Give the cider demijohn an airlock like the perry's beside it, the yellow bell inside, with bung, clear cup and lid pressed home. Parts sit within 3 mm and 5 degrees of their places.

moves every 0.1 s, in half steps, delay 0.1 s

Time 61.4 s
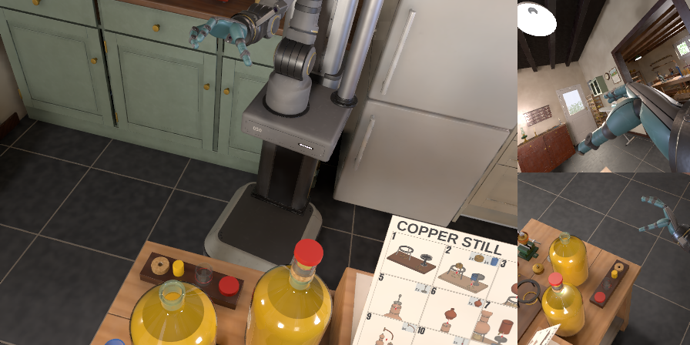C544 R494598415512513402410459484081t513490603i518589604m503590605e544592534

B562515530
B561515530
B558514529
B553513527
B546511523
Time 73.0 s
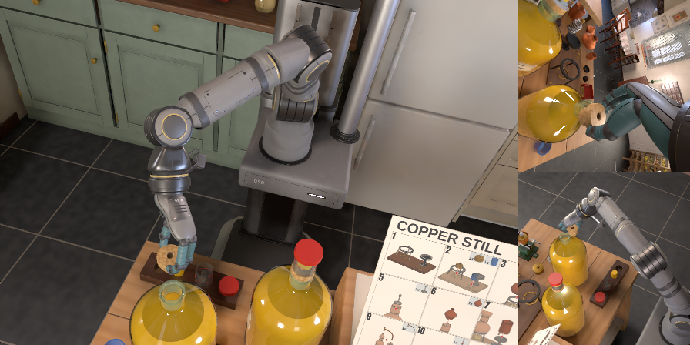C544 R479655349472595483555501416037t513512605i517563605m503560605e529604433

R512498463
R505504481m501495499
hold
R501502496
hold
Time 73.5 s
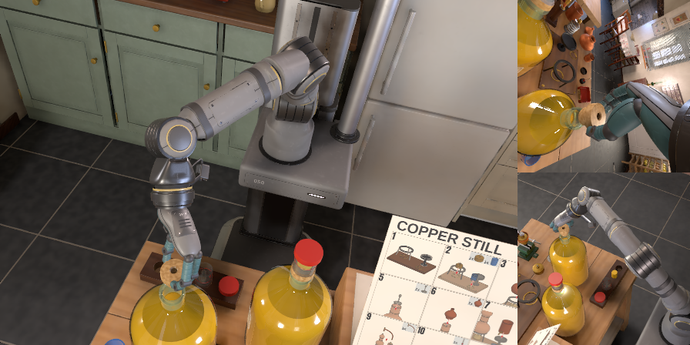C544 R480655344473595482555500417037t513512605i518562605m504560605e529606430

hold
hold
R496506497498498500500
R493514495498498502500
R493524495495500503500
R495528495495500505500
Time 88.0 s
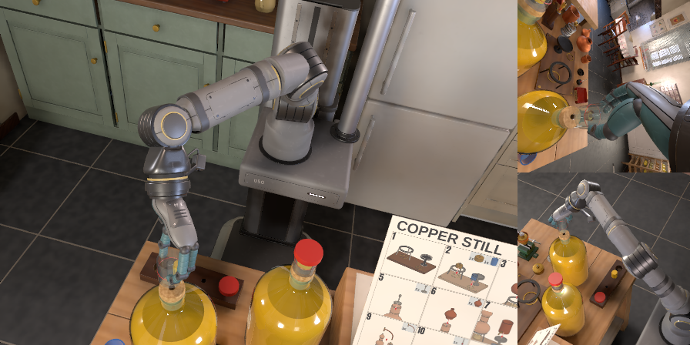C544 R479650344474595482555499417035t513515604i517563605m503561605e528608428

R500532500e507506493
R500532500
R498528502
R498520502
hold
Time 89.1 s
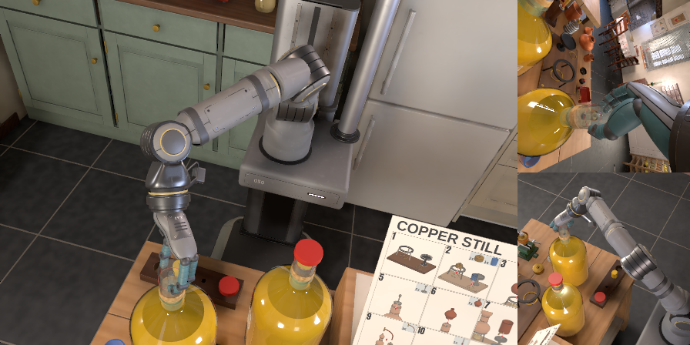C544 R479657343474595482555499417034t511515604i518562605m504561605e529609427

R498518502t505537486i498475491m500486495
R498522502
R498526500t507537486m500486496
R496528499
R496530499
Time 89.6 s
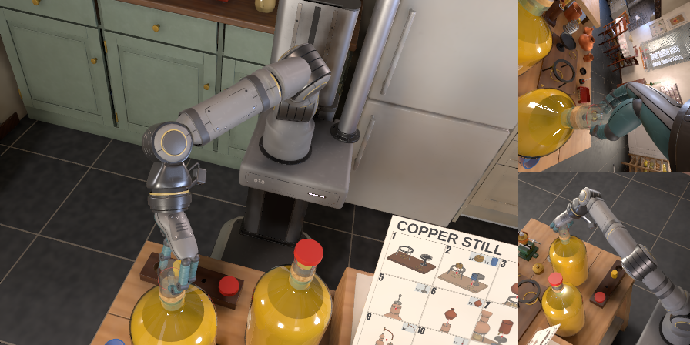C544 R479657344474595481555498417033t508515604i517561605m503560605e529609428

hold
hold
hold
R494520499
R494514499
R494506499
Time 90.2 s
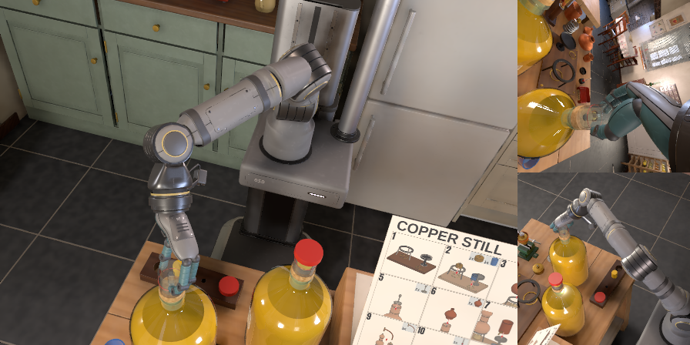C544 R480658344474595481555498417033t508516604i517561605m502561605e529609428

R496500499
R496498499
hold
hold
hold
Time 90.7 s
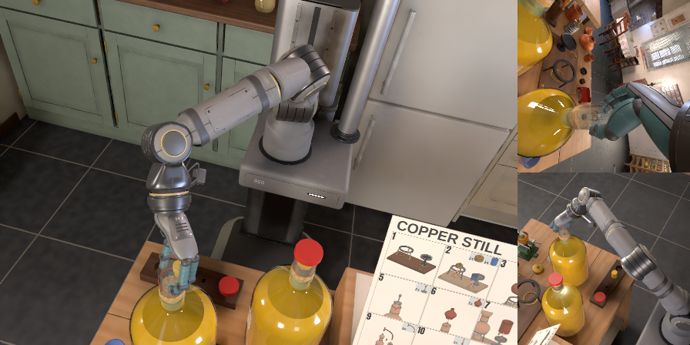C544 R479657343474595482556499417033t510515604i517561605m503560605e529609428

R496500501t505535487i500478493m501488496
R496498501t504527492i500483496m501491497
R496494501t503519496i500488498m501494499
R498492502t502515497i499490498m500495498
R498492502t501511498i499492499m500495499
R498492502t501509499i499493499m500496499
Rt501508499i499494499
R498492502t500507499i500495499m500497499
Rt500506499
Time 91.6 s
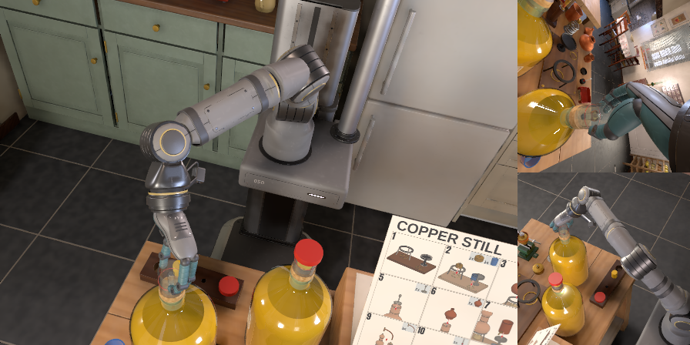C544 R479656343474595482556499417036t511514604i519563605m503562606e529609428

Rt500505499i500495499
Ri499496499
Rt500504499
R500492502t500503500i499497500m500498500
R500478502t500501500i500499500m500499500
R499458506t500499500i501500500m500501500
R496440524498502500500t500499500i501501500m500501500
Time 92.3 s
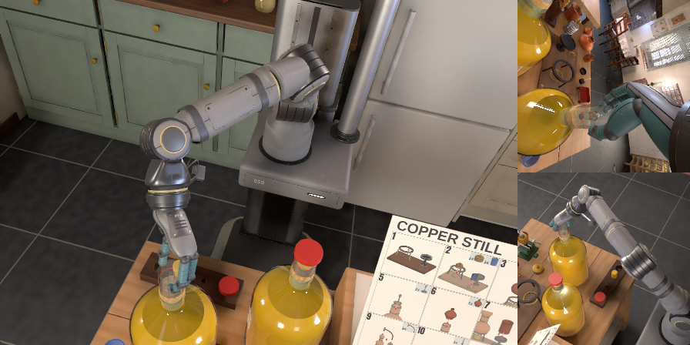C544 R479654343474595482555499417037t511514604i518564606m503562606e529609428

R494434550500504500500t500498500i500502500m500502500
R489454583500506500500t500497500i500502500m500503500e524452556
R487486611500508500500t501493500i499507500m500509500e529444573
R487528623500510498500t501493500i499508500m500510499
R487562623500512498500t502494500
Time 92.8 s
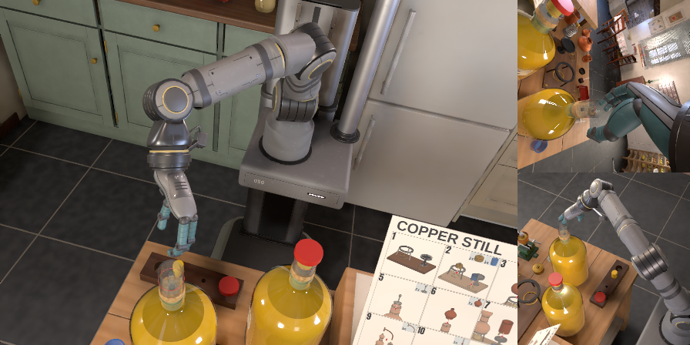C544 R477647359473595482552499414051t511508604i518571606m503570606e533599439

R490588614502512498500t501497500
R492604604502514498500
R494616594502514500500
R493622584502514500500
R495628574502514500500
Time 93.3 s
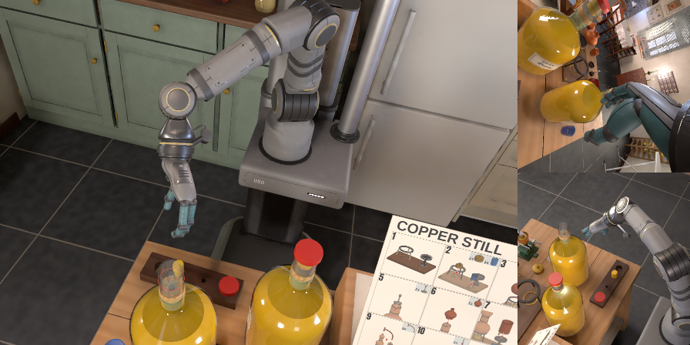C544 R475666380472595485544498410057t512505604i518574606m503574605e533593452

R494632566502514500500e492508476
R495636558502514500500e489518454
R494638552502514500500e484530435
R495642544502512500500e478542420
R494642536502512500500
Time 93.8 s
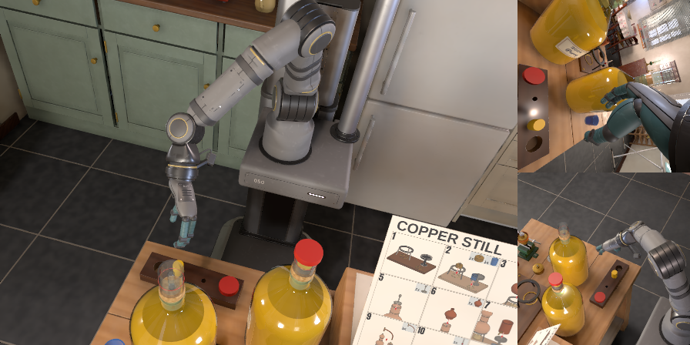C544 R474693391471595488535499406057t512505604i518574606m503574605e530597444

R496634526500510502500
R497620518500508502500
R498592510
R499566506
R500540502
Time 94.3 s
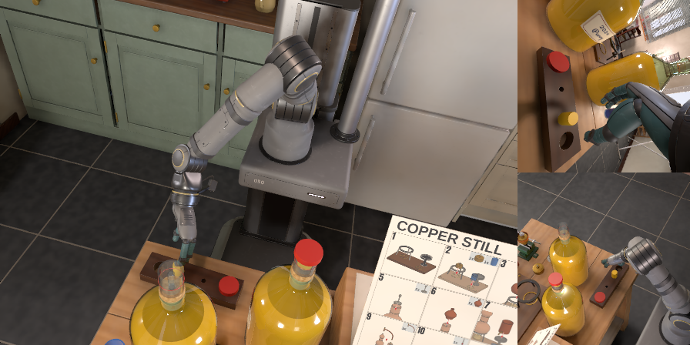C544 R474715395470595490531499405057t512505604i518574606m503574605e524608429

R500522500
hold
hold
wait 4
Rt500499500i499502500m500495499
Rt500494500i498507500m501479491
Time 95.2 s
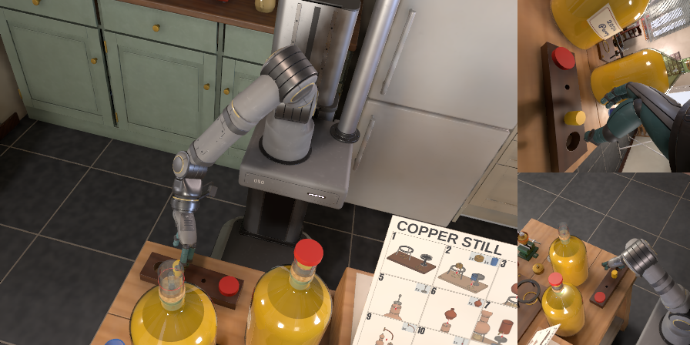C544 R474718395469595490531499405057t512505604i518574606m503574605e524610427

Rt500489500i496512499m501468476
Rt500487499i496512498m502470465
Rt501490498i498508498m501483471
Ri499504499m501495482
Ri499502500
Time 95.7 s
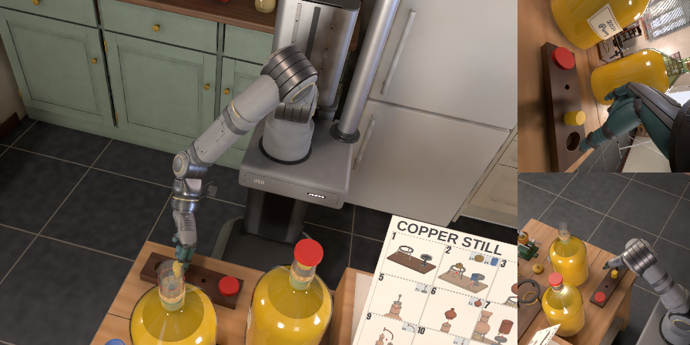C544 R474718395470595490531499405059t513491604i514588604m505537569e524610427

Rt500499500m500500495
hold
hold
R498506500t500507502i500497501
R498512500t500512501i500492501
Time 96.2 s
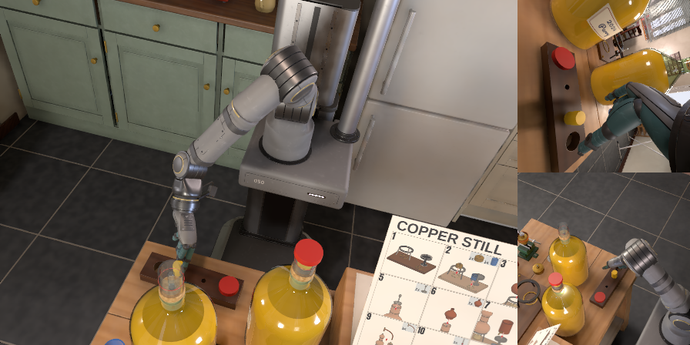C544 R474718395470595490531499405059t513490604i513587605m505537562e523610427

R498518500t500511501i500488501
R500520500t500511500i500490500
R500520500t500510500
R498520500502500498500t500504500i500494499
R498520500t500504500i500497500
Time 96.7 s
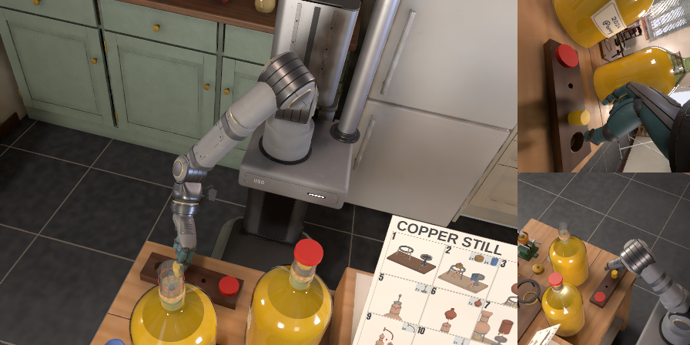C544 R474722395470595490531500405035t513507605i513573606m505537562e522613425

R500520500t500503500i500497500
R500520500500498500500t500509499i500492499
R500520500t500500499i500499500
R500520500t500508499i500492499
R500520500t500497500i500503500
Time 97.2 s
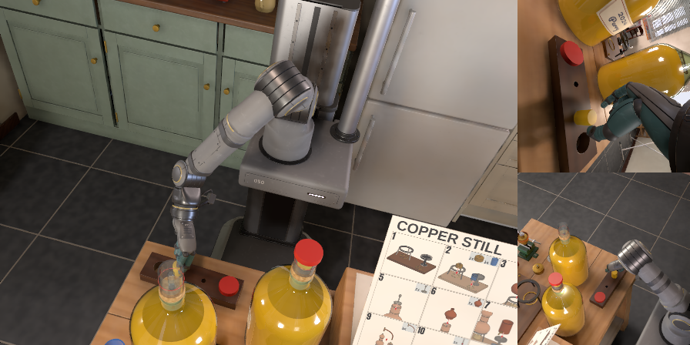C544 R473726395470595490531500405027t513512604i513566605m505537562e521616423

R500518500
R500516500
R500512500
hold
R498504500
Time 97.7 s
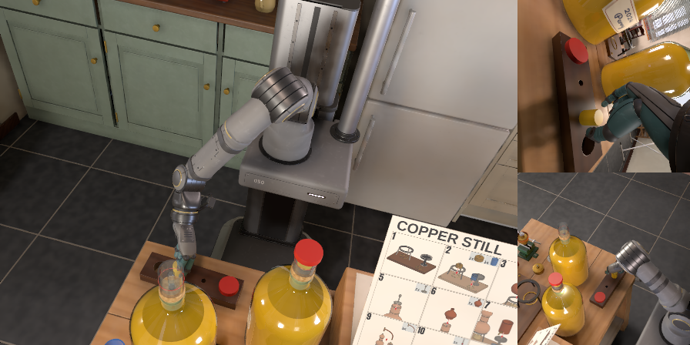C544 R474729395470595490531500405031t513510604i513569605m505537562e520619421

hold
hold
hold
Rt500506500i500495500
hold
Ri500495500
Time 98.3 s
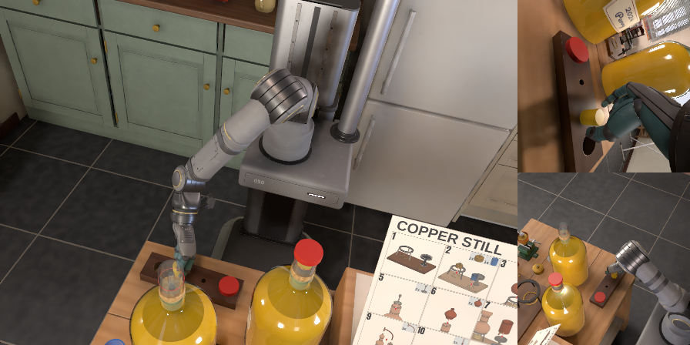C544 R473729395470595490531500405027t513512604i513567605m505537562e520619421

Rt500504500i500495500
Rt500503500i500495500
Rt500503500i500495500
Rt500504500i500495500
Ri500495500
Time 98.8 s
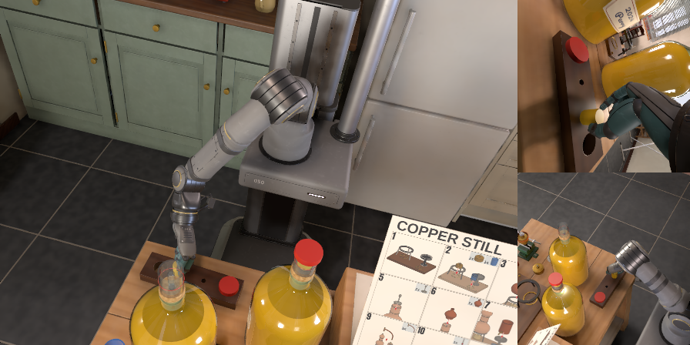C544 R473729395470595490531500405017t513518604i513559605m505537562e520619421

Rt500504500i500495500
Rt500504500i500495500
Rt500503499i500497499
Rt500506499i501493498m500500498
Rt501510498i502490497m500500497
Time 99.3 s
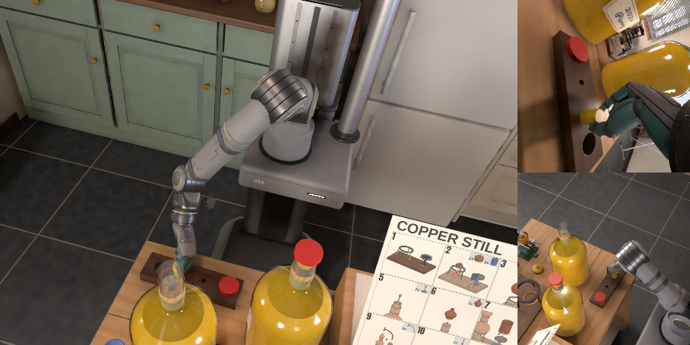C544 R473729395470595490531500405014t513520604i513555605m505537562e520619421

Ri501491497
R500490500t501511497i501490497m500500497
R500474500
R500448498m500500497
R501424496
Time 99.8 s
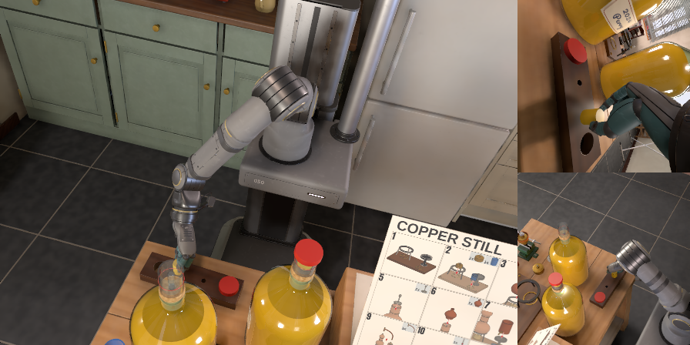C544 R473727395470595490531500405013t513521604i513555605m505537558e520618422

R502398490500498500500
R501380482500494500500m500500498
R502370474500492500500
R503366468500492500500e538434579
R504364462500490500500m500501498e537446575
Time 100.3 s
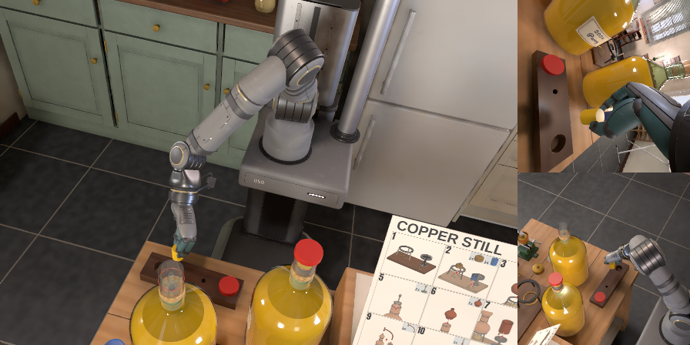C544 R474703391470595489535500406013t513521604i513555605m505537555e528602436

R503364456500490500500
R504366450502488500500
R504368446502488500500
R505372442500488500500
R506374438500488500500
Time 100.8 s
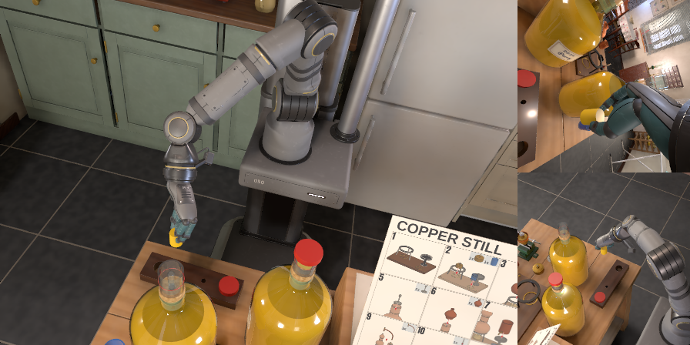C544 R475677381471595487543500409013t513521604i513555605m505538553e532595448

R506376432500488500500
R507378428500490500500
R508382422500490500500e506516464
R509386416500490500500
R512392409500490500500
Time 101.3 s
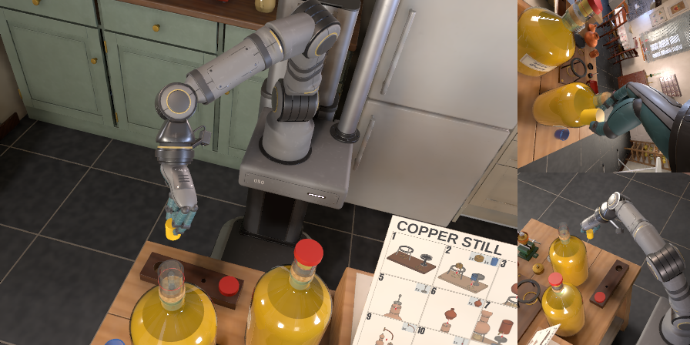C544 R476653366472595485549500413013t513521604i513555605m505538553e534596444

R513400401500490500500
R514422399500490500500
R511454401
R509486416498494500500
R507510442
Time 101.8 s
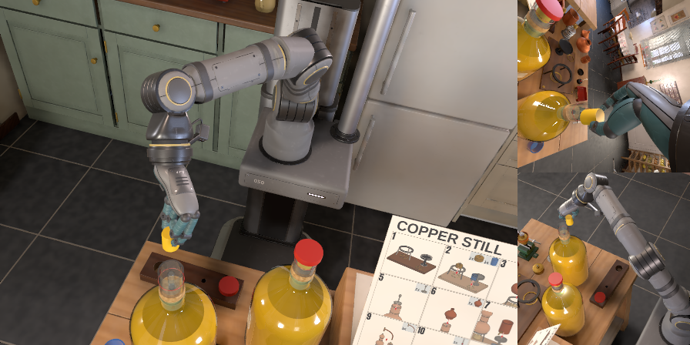C544 R479639349473595484554501416013t513521604i513555605m505538553e530604433

R503518468
R500514484
R499508494
hold
hold
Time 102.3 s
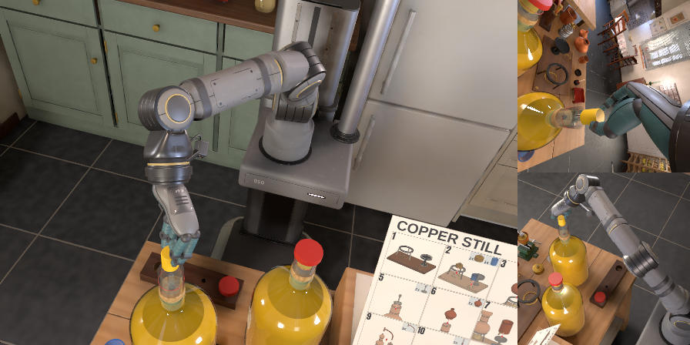C544 R479642343473595483555500416013t513521604i513555605m505538553e527608429

R500500500
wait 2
R500508500
R500518500
R500526500
R498528500
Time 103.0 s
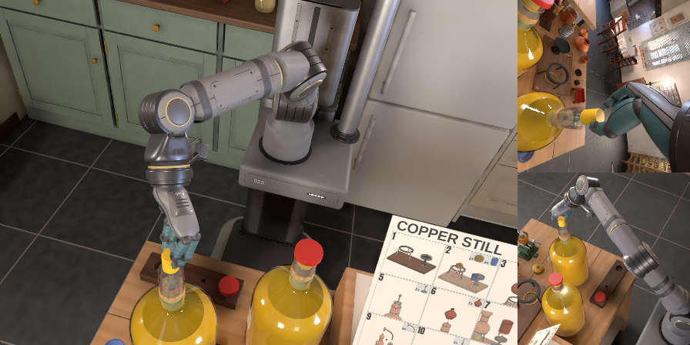C544 R480644343473595482555500416013t513521604i513555605m505538553e528608429

R498530502
R498530502
R500526502e509502495
R500522500
R500516500
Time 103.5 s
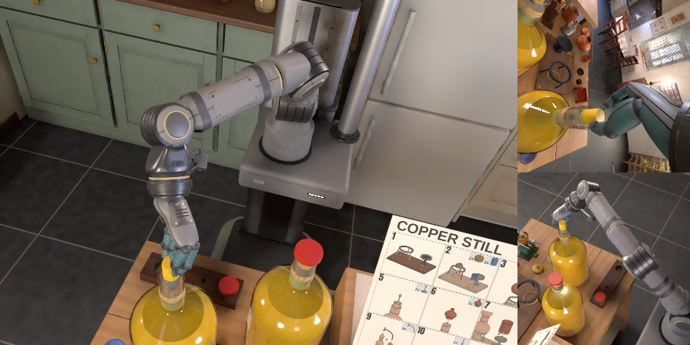C544 R480649343473595482555500416013t513521604i513555605m505538553e529608428

R498510500
hold
R500502500
hold
R500500500
hold
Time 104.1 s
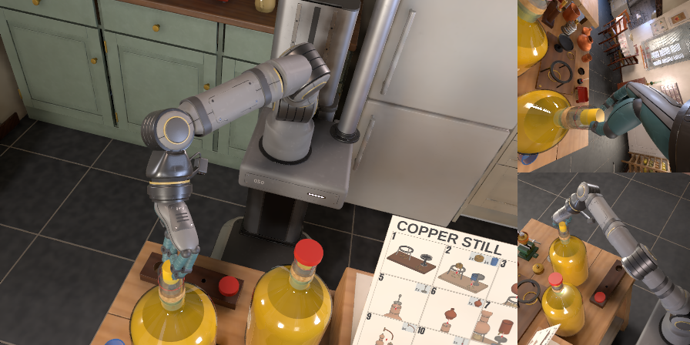C544 R480651343473595483555500416013t513521604i513555605m505538553e529608428

hold
Rt500506499i500495499
Rt501500500i500499500
Rt500499500i500501500
Rt500498500i500501500
Rt500498500i501502500
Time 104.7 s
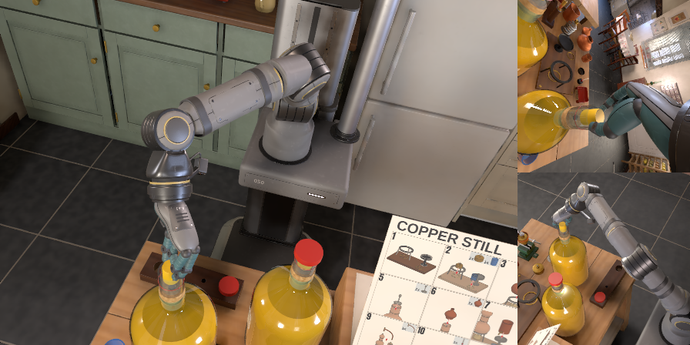C544 R480651343473595483555500416016t513519604i513556605m505538553e529608428

Rt500497500i500503500
Rt500495500i500508500m500499503
Rt500497500m500500505
Rm500500505
Rm500500505
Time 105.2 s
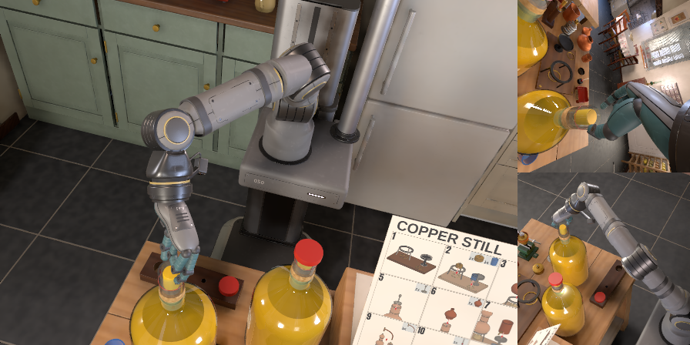C544 R480651343473595483555500416024t513515604i513564605m505538557e529608428

Rm500499504
Rm500499504
hold
hold
hold
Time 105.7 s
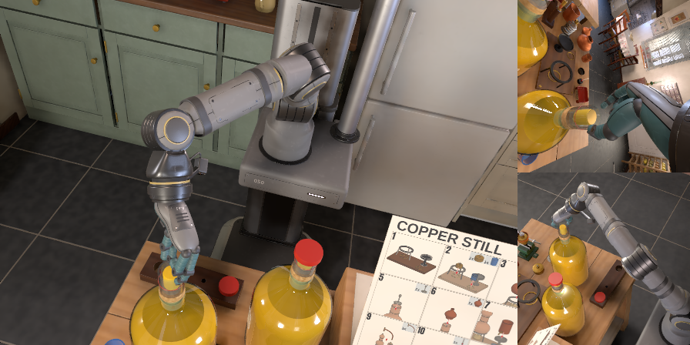C544 R480651343473595483555500416024t513514604i513565605m505536562e529608428

hold
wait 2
R501484504t500494500i500506500
R506470511t500488500i500511500
R519468535t500487500i500512500
R533482560500498500500
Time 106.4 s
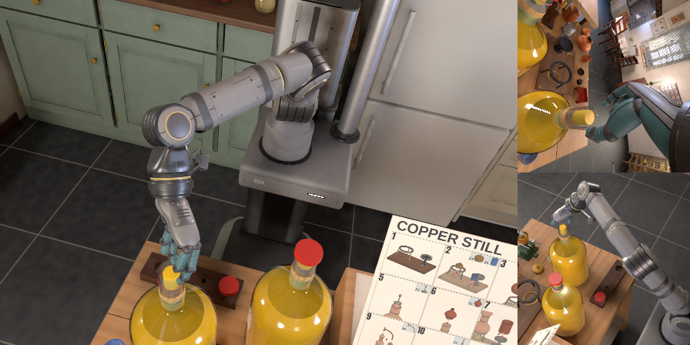C544 R481648345473595482555500416038t513505604i513574605m505536562e530606430

R546514582
R553550591500496498500
R555580591e529450587
R552600585
R548610580502496498500
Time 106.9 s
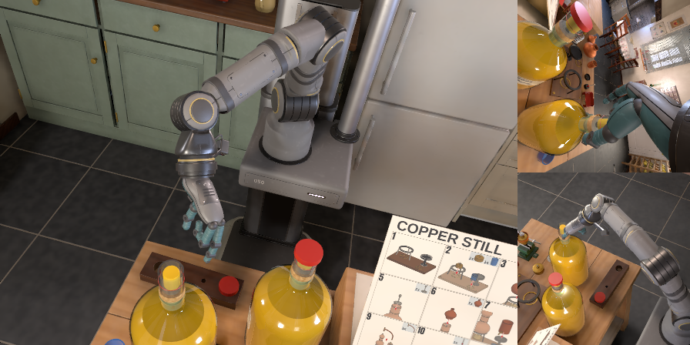C544 R490656361474595481556499417044t513500604i513578605m505536562e537595446

R545616576
R542620569502496498500
R541622565502496500500
R537624560502496500500
R534626556
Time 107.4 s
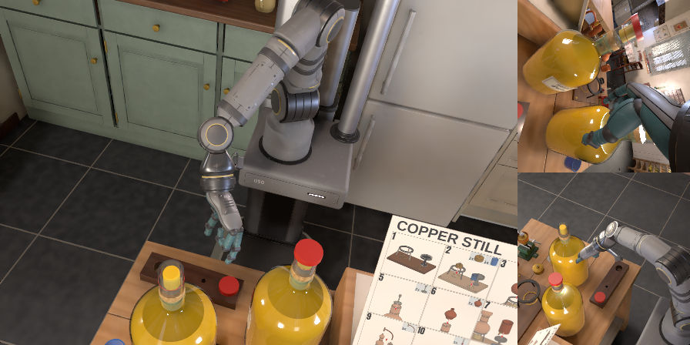C544 R499680375475595481558499419044t513500604i513578605m505536562e536593453

R529630551502496498500e506520446
R525632546e510532425
R522634540e508546408
R519632535500498500500e505558400
R514624526
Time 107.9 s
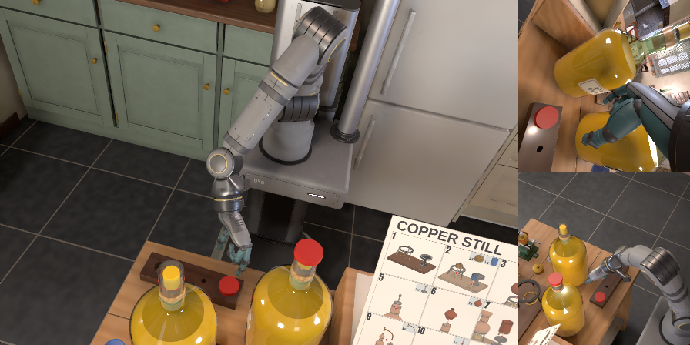C544 R504706384476595481560499420044t513500604i513578605m505536562e537599439

R509610520
R504586511e503562428
R501560506e508552447
R500536502500498500500
R500520502
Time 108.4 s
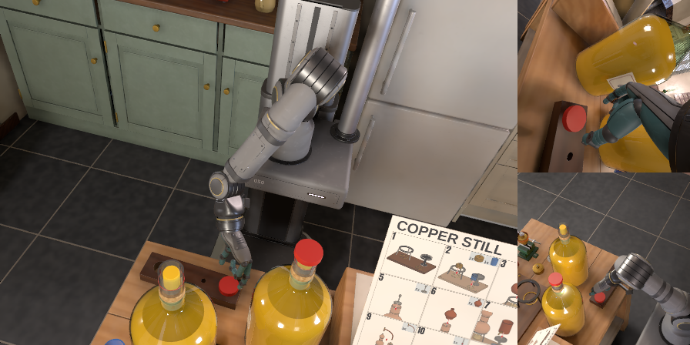C544 R505723386476595481560499420044t513500604i513578605m505536562e538611425

hold
hold
hold
hold
R498514500e515520482
R498530500e523538469
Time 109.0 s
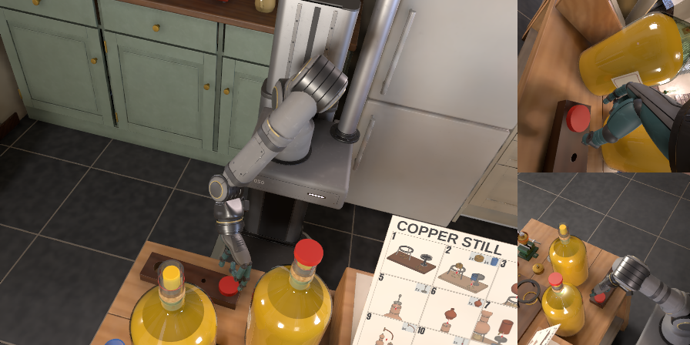C544 R505724386476595481561499420044t513500604i513578605m505536562e538612424

R500542500e530554460
R500546500500502502500e528558462
R500540500e523552469
R498532500e516540476
R498522500500500500500e511530483
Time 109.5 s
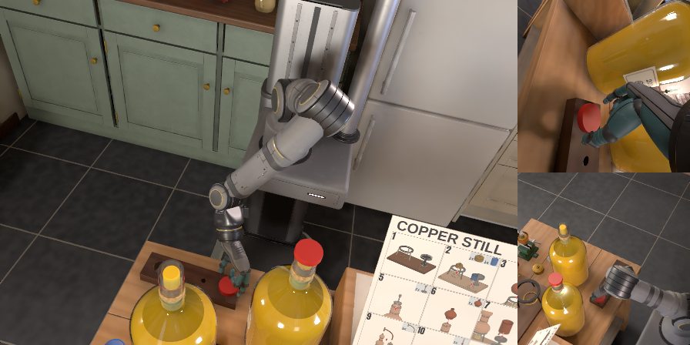C544 R505732386475595481560500420044t513500604i513578605m505536562e543622417

R500516500
R500512500
Re511516494
R498504500
hold
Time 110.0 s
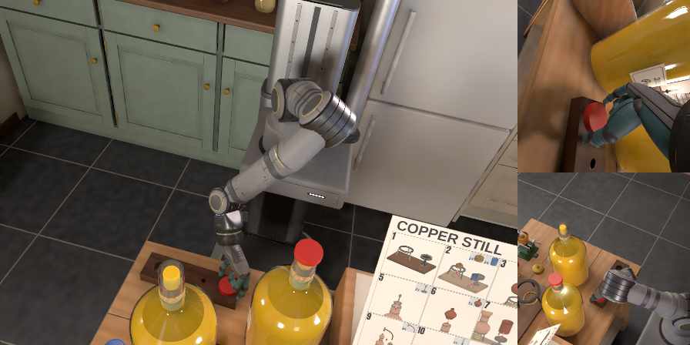C544 R505735387475595481560500420044t513500604i513578605m505536562e545626415

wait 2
Rt500504500i500497500
Rt500507500i500495500
Ri500495500
Rt500505500i500495500
Rt500504500i500495500
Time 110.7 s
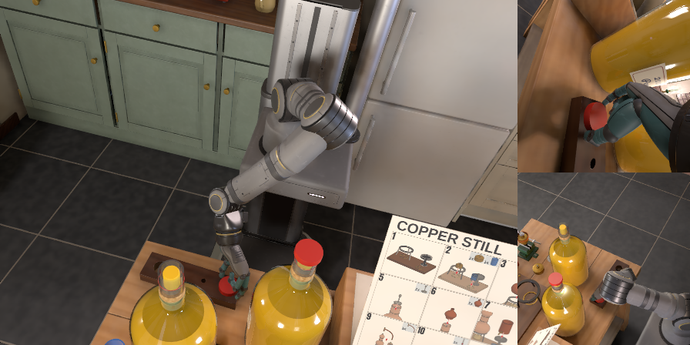C544 R505735386475595481560500420036t513506604i513573605m505536562e545626415

Rt500504500i500495500
Rt500504500i500495500
Rt500501500i500499500
Rt500505500i500495500m500500499
Rt500509500i501491500m500500497
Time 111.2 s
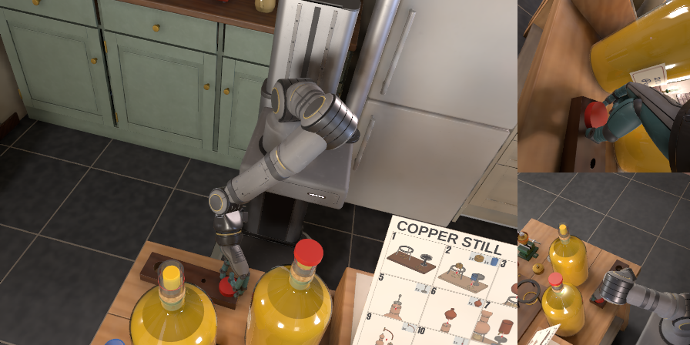C544 R505735386475595481560500420031t513509604i513569605m505536562e545626415

R500498500t501511499i501489499
R500482500m500500497e517494505
R500462500t501512499i501488499m500500497e530486513
R498434498t500512499e532462527
R497408495m500500497e527436545
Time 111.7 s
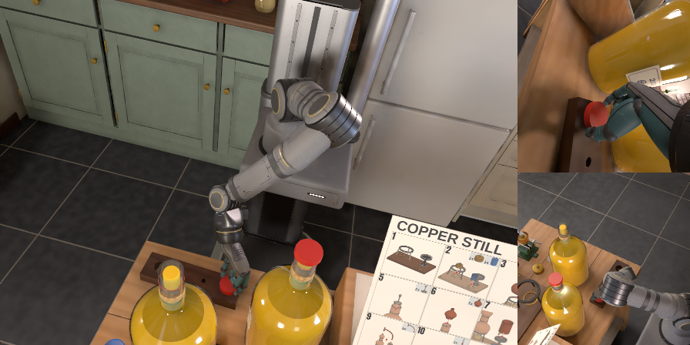C544 R505730386475595481560500420029t513510604i513567606m505537558e549624417

R495384491500502500500
R492370489
R488362484m500500498
R485360479500502500500
R482360473500504500500
